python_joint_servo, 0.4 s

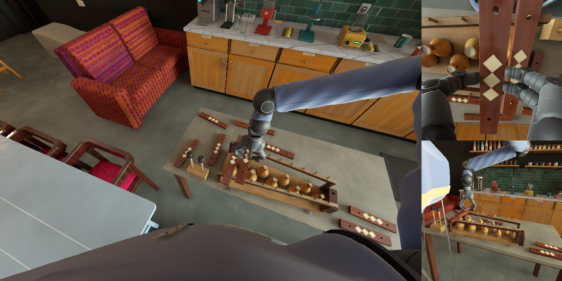R joints 90 39 -115 127 -69 -15 104, 544 -165 195, 0 0 -100, 32 95 1, 36, tips 0 -30 158, 15 29 160, -15 29 159. Torso joints 878. Base. Camera 130 -1 923, 57 3 -82, 5 -100 0
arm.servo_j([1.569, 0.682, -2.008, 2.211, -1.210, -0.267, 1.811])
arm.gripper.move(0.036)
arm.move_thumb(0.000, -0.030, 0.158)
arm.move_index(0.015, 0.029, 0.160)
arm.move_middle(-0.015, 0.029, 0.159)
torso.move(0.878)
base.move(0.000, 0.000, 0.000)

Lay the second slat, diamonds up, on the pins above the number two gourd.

arm.servo_j([1.553, 0.675, -2.010, 2.204, -1.204, -0.279, 1.808])
arm.gripper.move(0.022)
arm.move_thumb(0.000, -0.020, 0.154)
arm.move_index(0.015, 0.020, 0.156)
arm.move_middle(-0.015, 0.021, 0.156)
base.move(0.000, 0.000, 0.001)
